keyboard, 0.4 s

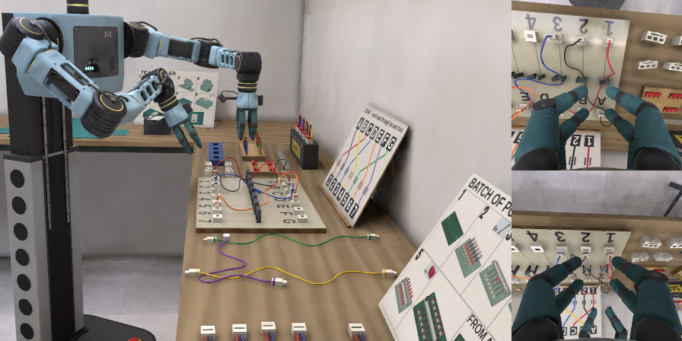R -183 365 1810, 49 87 11, -15 -4 99, 40, tips 19 -28 131, 19 28 131, -19 27 131, -19 -28 131. L -19 334 1845, 0 100 0, -14 0 99, 23, tips 19 20 131, 19 -20 131, -19 -19 131, -19 20 131. Base. Camera 509, 1 24 97, 100 -3 0

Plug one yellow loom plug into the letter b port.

L> x1 B 33 -77 4.4
